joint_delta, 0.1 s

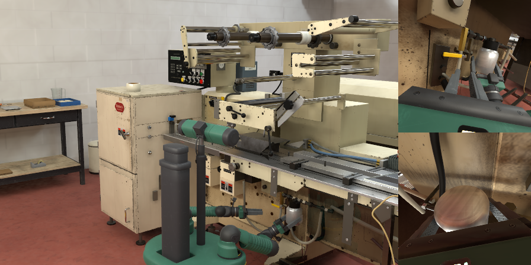R joints 18 116 85 71 -56 -97 -80, 709 -138 518, 69 -47 55, 56 83 -1, 108. L joints 70 107 84 119 10 -8 62, 617 74 507, 74 -67 0, -67 -74 0, 24. Torso joints 98. Base. Camera -1600 -1817 1622, 65 73 -20, 75 -66 0

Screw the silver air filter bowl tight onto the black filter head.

R390495553353527434479500 L500499500500501500500500 B500500500
